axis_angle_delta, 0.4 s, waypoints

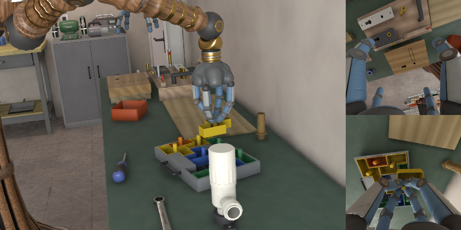R 488 -677 124, 0 0 -100, 48 -88 0, 7, tips 0 -12 178, 13 -1 179, 0 14 178, -13 0 179. L 747 170 326, 0 0 -100, 0 -100 0, 195, tips 0 110 179, 110 0 179, 0 -110 179, -110 0 179. Base. Camera -315 -1627 551, 53 78 -31, 81 -58 -8

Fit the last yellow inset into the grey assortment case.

right position: -11.6 -8.1 -1.0; rotation: -0.02 0.09 1.00 3.8; gripper: 0.0; thumb: 0.0 1.8 -1.1; index: -2.8 0.1 -2.0; middle: 0.0 -2.7 -1.9; ring: 2.7 0.0 -1.9
left position: 0.0 0.0 0.0; rotation: 0.54 -0.84 -0.01 0.1
base: 0.0 0.0 0.0
